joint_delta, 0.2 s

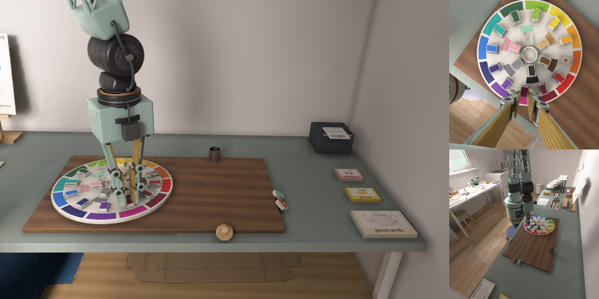R joints 9 25 136 0 19 101, 538 -78 58, 0 0 -100, 94 -33 0, 18. Torso joints 51. Base. Camera 68 -699 566, 72 53 -45, 61 -79 5

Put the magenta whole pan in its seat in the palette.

R500503502500494500494 B500500500
